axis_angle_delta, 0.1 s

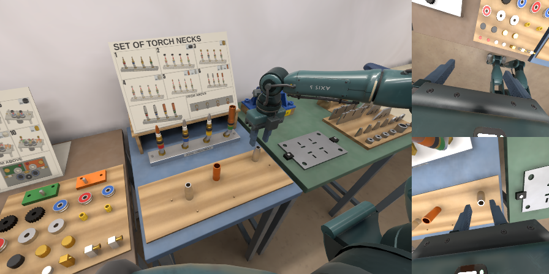R 452 -385 904, 0 0 -100, -2 -100 0, 41. L 314 364 1067, 0 0 -100, 0 -100 0, 110. Base. Head -24 41. Camera 106 -34 1315, 69 -31 -65, -41 -91 0

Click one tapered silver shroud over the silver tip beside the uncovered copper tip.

right position: -0.3 -0.1 -0.8
left position: 0.0 0.0 0.0
base: 0.0 0.0 0.0
